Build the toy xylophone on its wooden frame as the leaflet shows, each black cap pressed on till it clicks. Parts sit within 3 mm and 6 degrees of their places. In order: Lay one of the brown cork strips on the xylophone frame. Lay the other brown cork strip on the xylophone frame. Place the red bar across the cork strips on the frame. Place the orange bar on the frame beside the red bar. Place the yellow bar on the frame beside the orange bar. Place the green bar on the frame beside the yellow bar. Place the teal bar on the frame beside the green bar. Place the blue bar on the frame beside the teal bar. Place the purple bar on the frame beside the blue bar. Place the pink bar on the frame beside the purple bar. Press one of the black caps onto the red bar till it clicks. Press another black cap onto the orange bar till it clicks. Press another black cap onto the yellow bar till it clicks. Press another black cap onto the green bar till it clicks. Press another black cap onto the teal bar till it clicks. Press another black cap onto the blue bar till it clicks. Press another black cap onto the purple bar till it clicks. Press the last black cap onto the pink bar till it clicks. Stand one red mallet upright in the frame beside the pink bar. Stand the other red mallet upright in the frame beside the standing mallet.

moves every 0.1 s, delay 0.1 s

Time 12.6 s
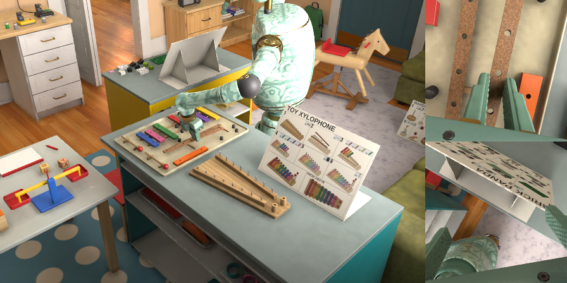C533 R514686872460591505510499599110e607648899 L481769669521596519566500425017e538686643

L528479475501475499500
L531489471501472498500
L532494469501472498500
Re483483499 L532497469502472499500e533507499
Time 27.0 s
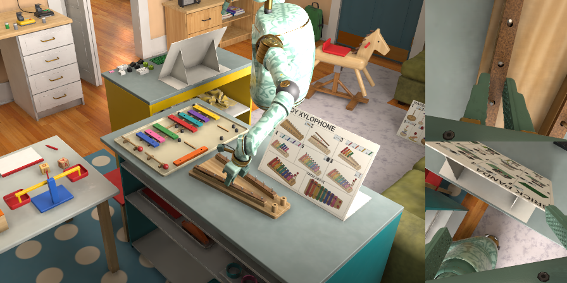C533 R514686872460591505510499599110e607649900 L514769592473594520562501578017e574691640

hold
hold
L499491513503500501500
L500482513504500501500
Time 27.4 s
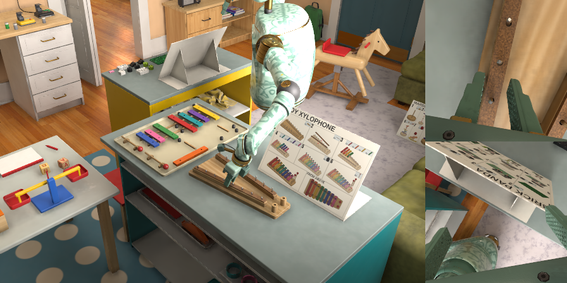C533 R514686872460591505510499599110e607649900 L515769592473594520562501578028e575691640

L498477518503500501500
L492473529
L486477541501501500500
L482488550e496502499
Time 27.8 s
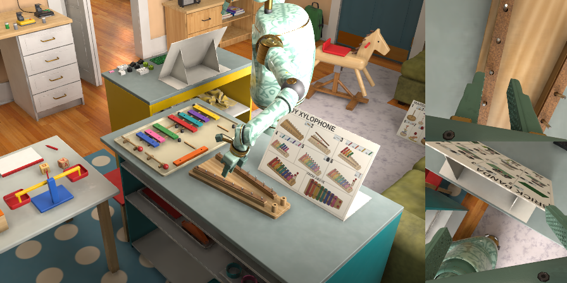C533 R514686872460591505510499599110e607649900 L512760595472594521562501579028e579689640

L479496554e491505499
L478499554501502500500e487504497
L479500554e483503496
L479501554501502500500
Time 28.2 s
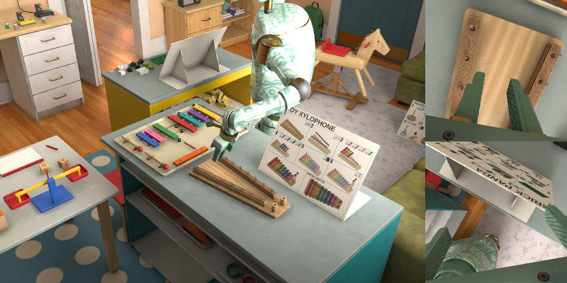C533 R514686872460591505510499599110e607649900 L502757617473594520563501577028e585689642

L478501553501502500508
L478501553501502500500
L479501553501502500500e468500495
L479501553501502500500e467500494
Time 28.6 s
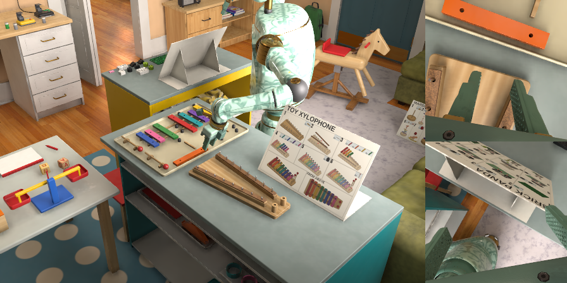C533 R514686872460591505510499599110e607649900 L493757639474594521565501576036e582689641

L478500553501502500500e463497494
L479500553501502500500e460495495
L479500553501502500500e458496497
L480500553501502500500e455493498
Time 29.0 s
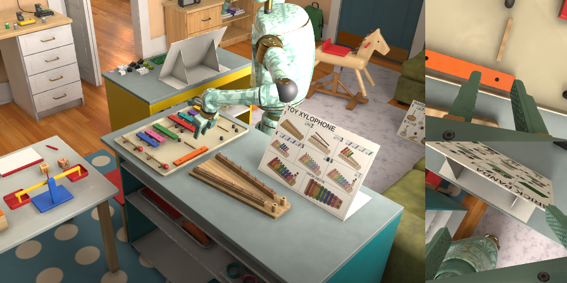C533 R514686872460591505510499599110e607649900 L484757657474594522567501575036e572688639

L479500552501502500500e452490500
L480501552500502500500
L479501553500502500500
L479500553500502500500
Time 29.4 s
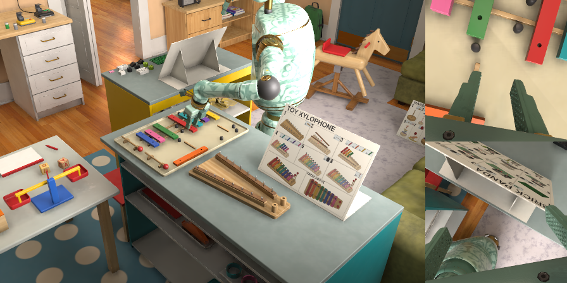C533 R514686872460591505510499599110e607649900 L474757681475594523569500573036e555685639

L480501552501502500500
L480502552501502500500
L479505551500502500500e448494523
L480509550500502500500
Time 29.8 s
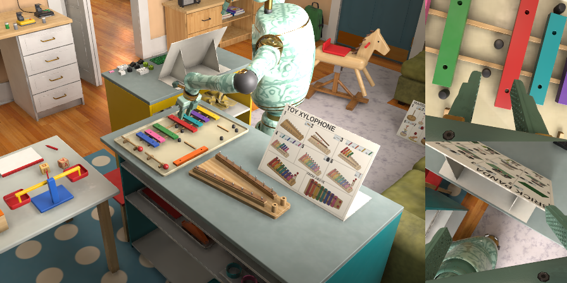C533 R514686872460591505510499599110e607649900 L465758702476594524571500571036e534682645

L483512542
L490516529
L496514516
L500508507
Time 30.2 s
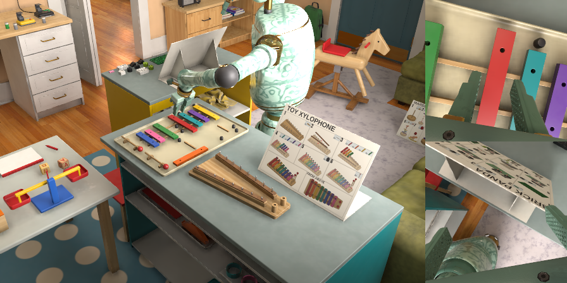C533 R514686872460591505510499599110e607650900 L458763717477594524571500570036e516681655

hold
hold
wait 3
L503502501
hold
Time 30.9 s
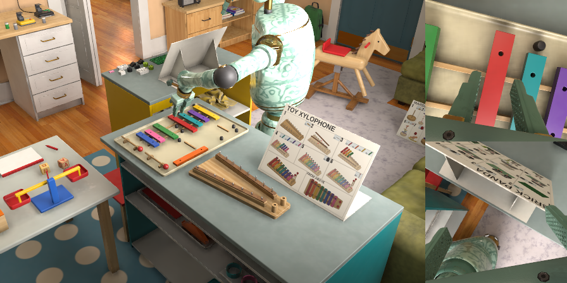C533 R514686872460591505510499599110e607650900 L457764718476594525571500570036e515682656

hold
hold
L503507502
L503514503500501500500
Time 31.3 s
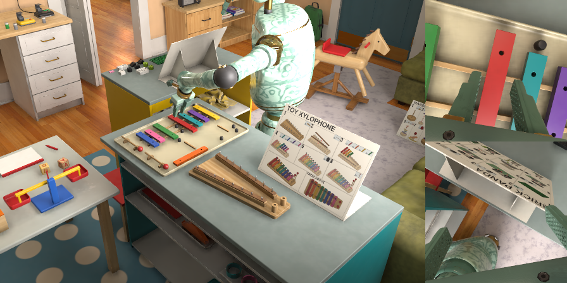C533 R514686872460591505510499599110e607650900 L458765717476594525571500570036e515682656

L504521503
L504523503500501499500
L504519502
L503514502
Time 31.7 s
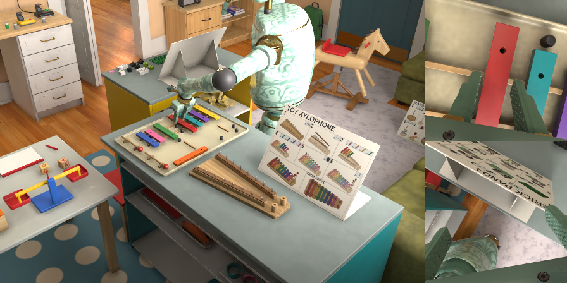C533 R514686872460591505510499599110e607650900 L458773717477594525572499569036e513686657

hold
L503503502
hold
L503501502499500500464
hold
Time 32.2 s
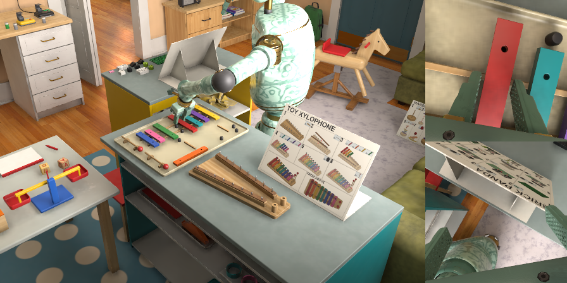C533 R514686872460591505510499599110e607650900 L458776717477594525572499569036e513687658

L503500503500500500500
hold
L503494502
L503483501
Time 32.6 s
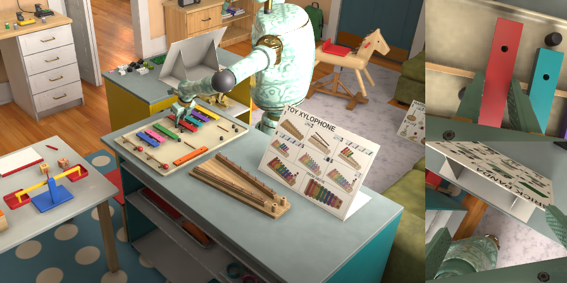C533 R514686872460591505510499599110e607650900 L458776718477594525572499569027e513687658

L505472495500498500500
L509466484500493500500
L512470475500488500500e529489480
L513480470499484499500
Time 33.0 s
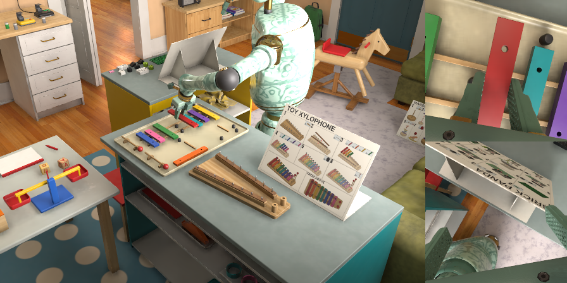C533 R514686872460591505510499599110e607650900 L459765714475594524569500572028e518683653

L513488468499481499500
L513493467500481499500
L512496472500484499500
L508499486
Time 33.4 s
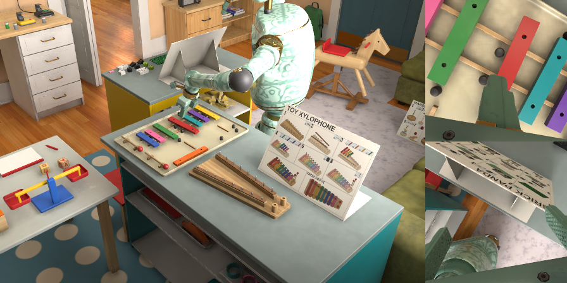C533 R514686872460591505510499599110e607650900 L463758700470594517548499587000e531681646

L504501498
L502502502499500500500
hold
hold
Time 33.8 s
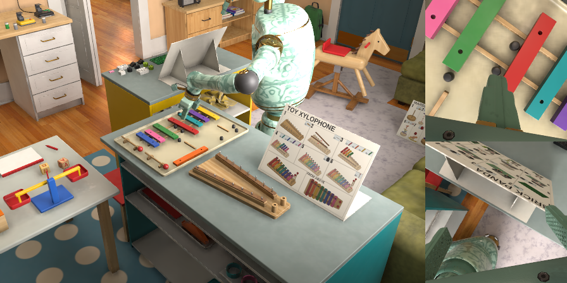C533 R514686872460591505510499599110e607650900 L465758696469594515542500591000e535682644

R504501505e483479496 L501500503500500500500
L495503512501503500500
L488506523503506499536
L483508533506511497500
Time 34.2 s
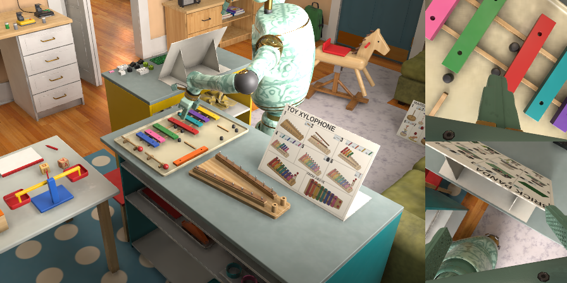C533 R514686872460591505510499599110e607648899 L464758697469594516543499590000e533682645

L480509538507515496500
L480510540508517495500
L481512539508516495500
L484512532506511497500
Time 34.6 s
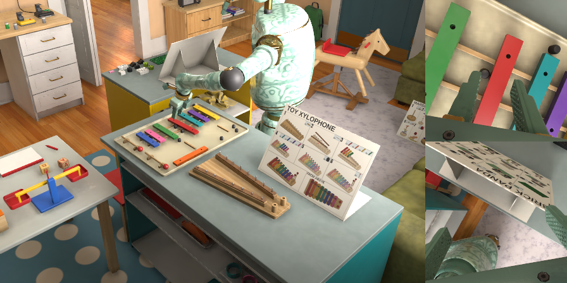C533 R514686872460591505510499599110e607648899 L455762711479593530559488580036e519682653

L489511524503507498500
L495506514
hold
hold
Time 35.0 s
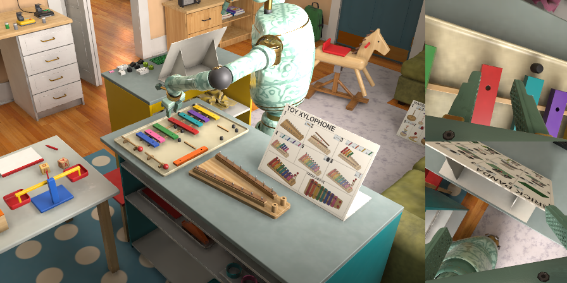C533 R514686872460591505510499599110e607648899 L450767721487592537568481571036e510685661

hold
L503500502500500500500
L504500501
L509497495498500502500
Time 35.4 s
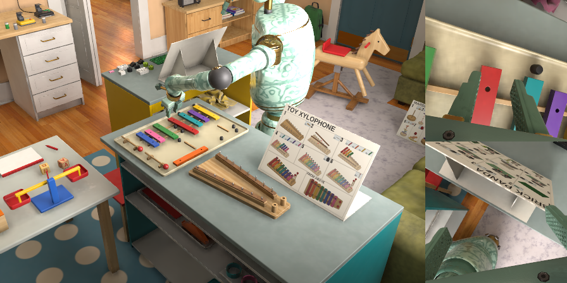C533 R514686872460591505510499599110e607648899 L450767721487592537567481571036e510685661

L516494487495500504500
L524495479492500506500
L529498476490500508500e529495478
L526503480491500506500e524498483
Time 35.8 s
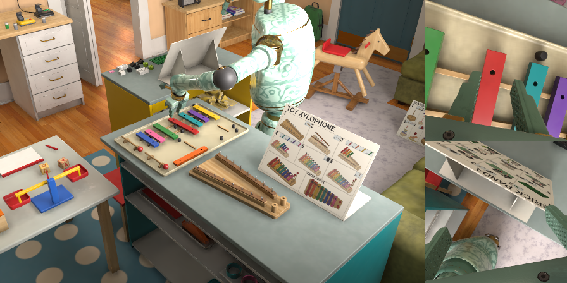C533 R514686872460591505510499599110e607648899 L455765715481593532568489572036e516683655

L519506487495501504500e517502489
L511506495498501501500e509504494
hold
hold
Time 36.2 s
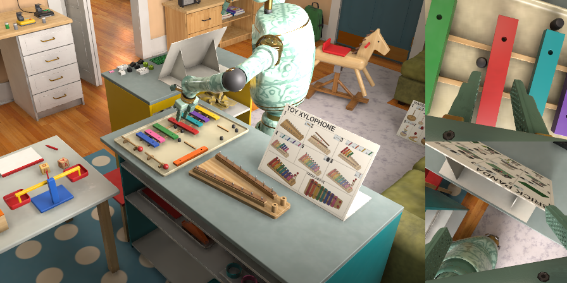C533 R514686872460591505510499599110e607649899 L462766708475594525569500572036e523682650

hold
hold
L503507502499500499500
L503513502499500498500
L503518503499500498500
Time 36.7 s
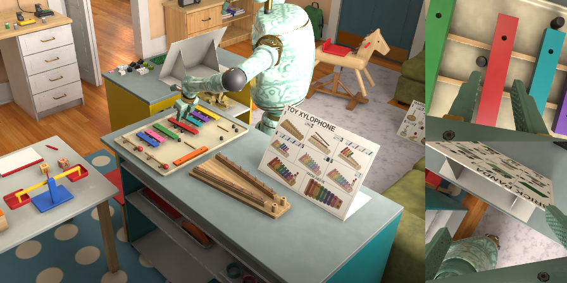C533 R514686872460591505510499599110e607649899 L462767708475594524569500572036e523683650

L503520503499500498500
L504518502
L504513502
L503506502
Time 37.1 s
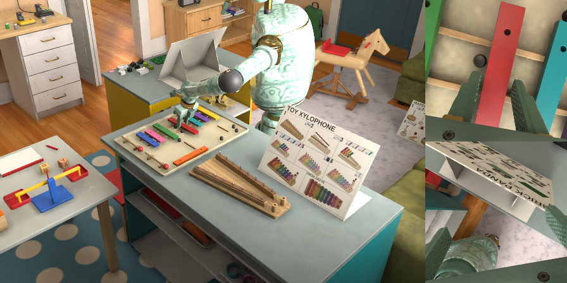C533 R514686872460591505510499599110e607649899 L462775708478595523569498572036e520685652

L503502502500500500464
hold
L503501503
hold
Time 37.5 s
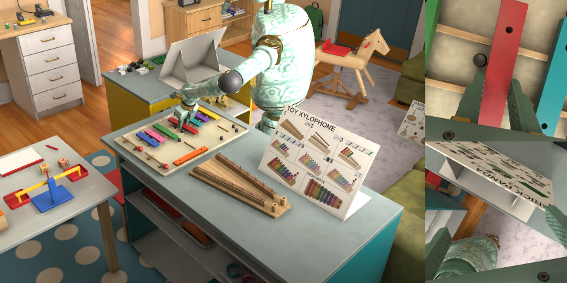C533 R514686872460591505510499599110e607649899 L463776708478595523569498572027e520686652

L503499503
L503489502
L503476499500499500500
L507467489500494500500
L512465478500487500500
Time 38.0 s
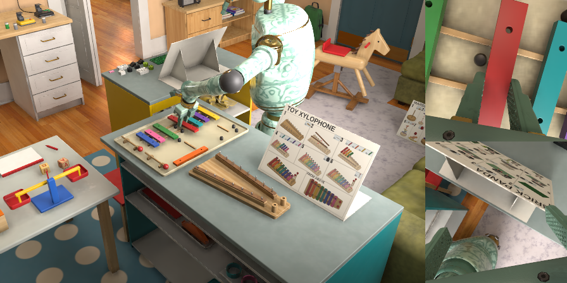C533 R514686872460592505510499599110e607649899 L462771708477595523568499573027e521684651

L516473466500480500500
L518482459499474500500
L520490455499471499500
L520495453500471499500
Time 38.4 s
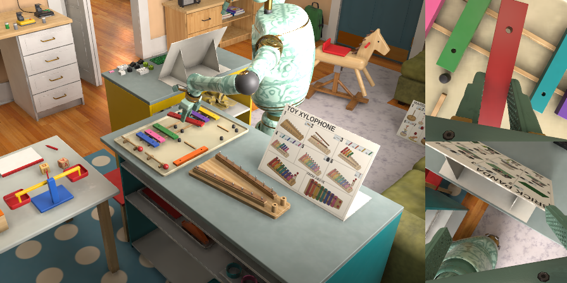C533 R514686872460591505510499599110e607649899 L467759694471594516547499588027e538683643

L520498453500471500500
L521498453499471500500
L522498452499471499500
L522499452499471499500e530507500
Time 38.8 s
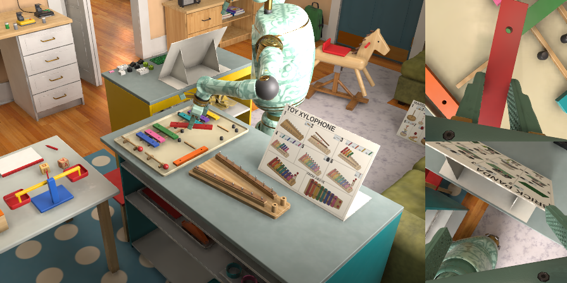C533 R514686872460591505510499599110e607649899 L475757674467594503506499600027e556686639

L522499452499471500500e527507500
L522499452499470500500e523506501
L522499452500470500500e517506502
L522499452500471500500
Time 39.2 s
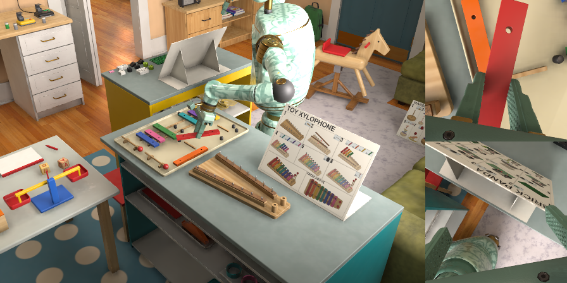C533 R514686872460591505510499599110e607648899 L483756653468594489465499594027e570689639

L523500453499474499500
L522501455499477499500
L517503464499485500500
L513505476e496503500
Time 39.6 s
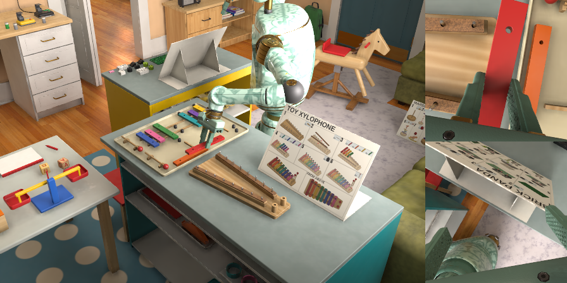C533 R514686872460591505510499599110e607648899 L491756633475594478433500574027e579690640

L508504489e493503499
L504502497500499500500e489502498
hold
hold
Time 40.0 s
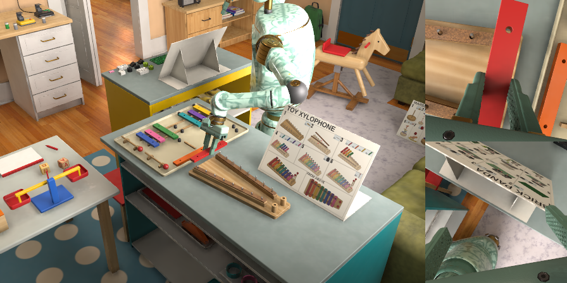C533 R514686872460591505510499599110e607648899 L494757626476594476429500570027e582691641

L502500503
hold
L502503503
L503509503
L503513503500501500500
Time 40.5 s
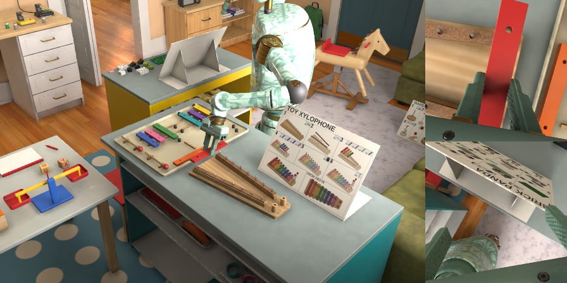C533 R514686872460591505510499599110e607648899 L494758626476594476428500570027e582692641

L504514503
L503511503
L503508503
L502508503
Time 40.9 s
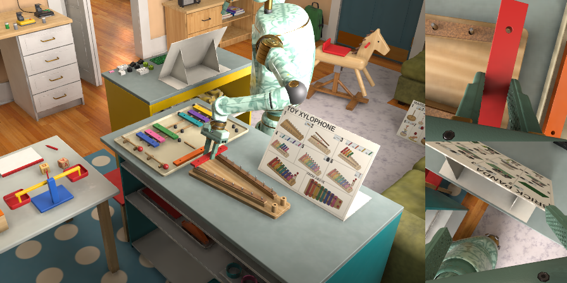C533 R514686872460591505510499599110e607648899 L495763626476594476429500570027e581692641

L502512503
L502514503
L502512502
L503507502e482496496
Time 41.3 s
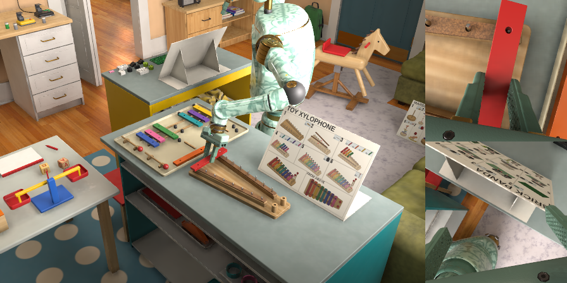C533 R514686872460592505510499599110e607648899 L494768626476594476429500570027e580692641

L503504502e482494496
Le484497497
hold
hold
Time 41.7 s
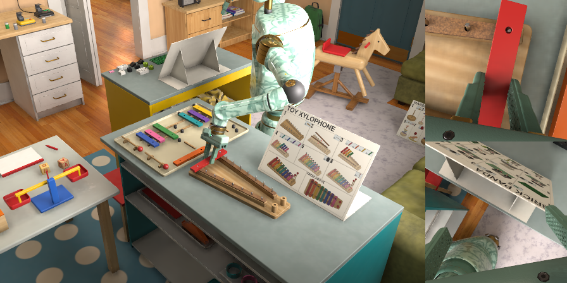C533 R514686872460591505510499599110e607648899 L494769626475594475429500570027e579691640

hold
L502499502500500500500
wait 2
L502500502
L502499502
hold
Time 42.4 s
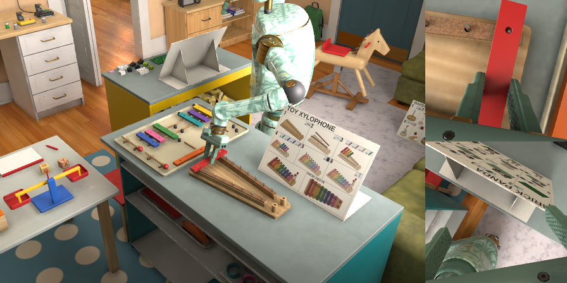C533 R514686872460591505510499599110e607648899 L494769626475593475429500570027e579691640

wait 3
L502500502500500500510
L502500502500500500509
hold
hold
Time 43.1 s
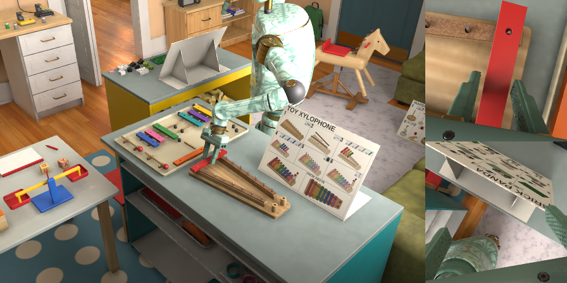C533 R514686872460591505510499599110e607648899 L494768625475593475429500570036e579691640

L503495504501500499500
L504486504
L498479509502500498500
L487476519503501497497
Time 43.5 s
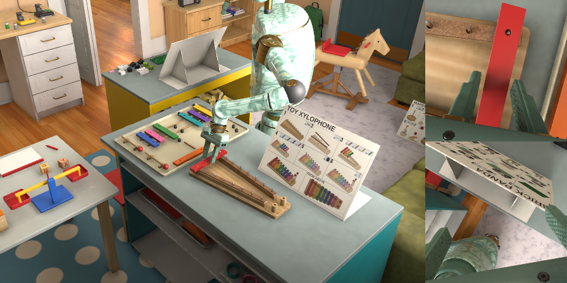C533 R514686872460591505510499599110e607648899 L495766626475594475429500570036e580690641

L475481529504502495500
L468492536506502494500
L467504537507501494500
L470513535506501494500
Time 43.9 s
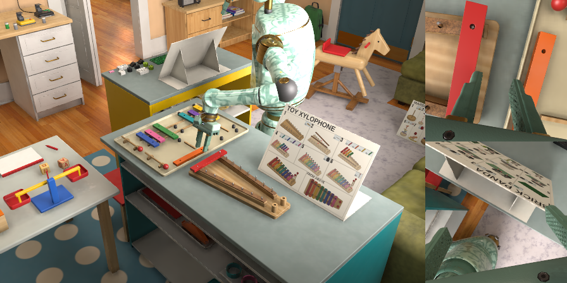C533 R514686872460591505510499599110e607648899 L485758636481596481430500571033e569687639

L478519528505501495500
L488520517503501497500
L497516508
hold
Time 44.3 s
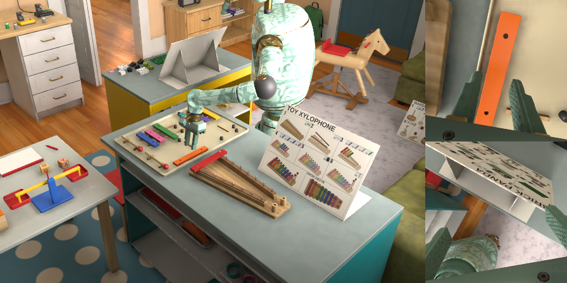C533 R514686872460591505510499599110e607648899 L475764646487598488430500572033e551685640

L503502502
hold
hold
L499499499498501502500
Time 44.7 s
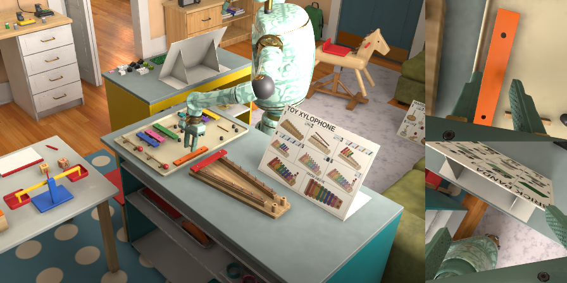C533 R514686872460591505510499599110e607648899 L474768647487598488431500572033e550685640

L496499495496501504500
L495499494493500506500
L495499494492500508500
L495499494493501507500
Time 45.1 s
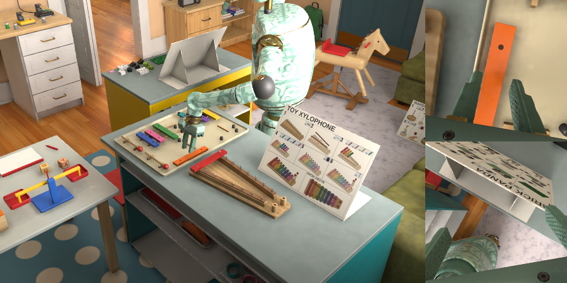C533 R514686872460591505510499599110e607648899 L472767644480596481431500573033e550685640

L496500494496501504500
L499501498498500502500
L501501501
hold
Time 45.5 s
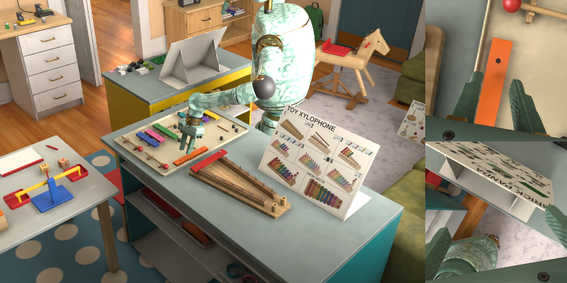C533 R514686872460591505510499599110e607648899 L470767641474594476431500573033e551685640

hold
L503506502
L503512503
L503517503
L503519503501500500500
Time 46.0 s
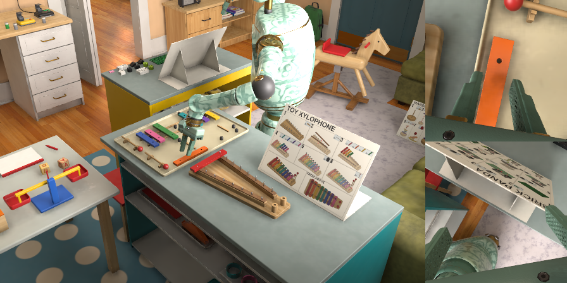C533 R514686872460591505510499599110e607648899 L470770641474594476431500573033e550686640

L503517502
L503513502
hold
L503510502501501499467
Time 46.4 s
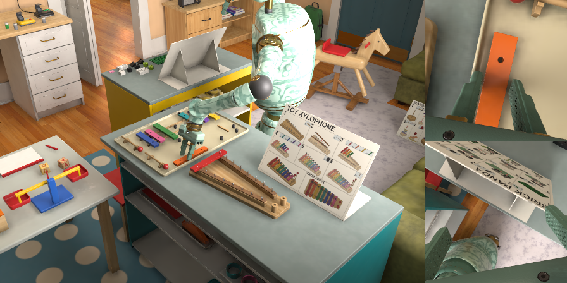C533 R514686873460591505510499599110e607648899 L470775642474594476431499573033e547686640

hold
L503510502502500499500
hold
L504508502
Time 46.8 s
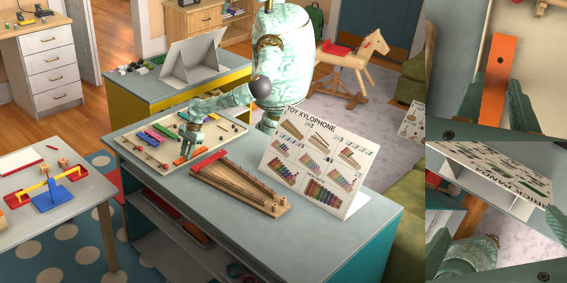C533 R514686873460591505510499599110e607648899 L469775642474593476431500573027e547686641

L504499502
L504487501
L508469496
L515459491
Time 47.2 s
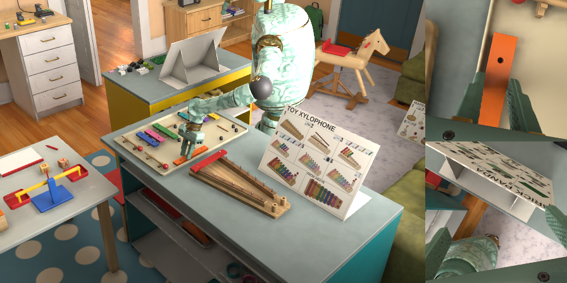C533 R514686872460592505510499599110e607648899 L470774641475594477431499573027e549686640

L525465481500499499500
L532476473500498499500
L537486467e531504501
L539492466499499499500e529505501
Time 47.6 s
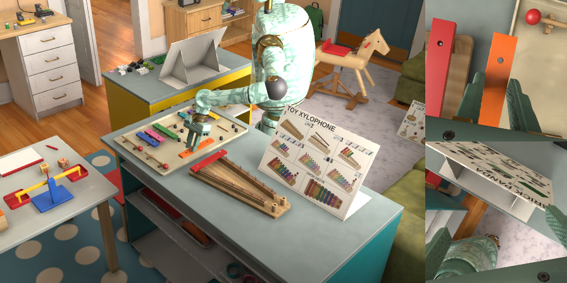C533 R514686872460591505510499599110e607648899 L476760635475594477431499572027e564686639

L539496467499499499500e524506502
L536498469500498500500
L528502476
L520505484
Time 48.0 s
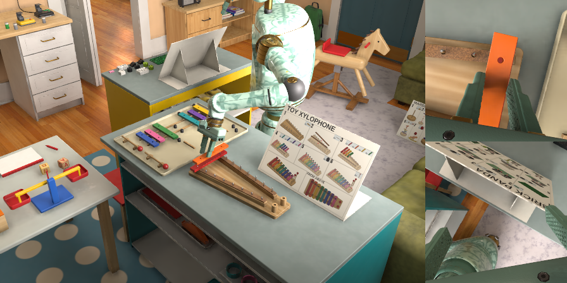C533 R514686872460591505510499599110e607648899 L493756618475594476429500571027e581688640

L511504494
L505502500
hold
hold
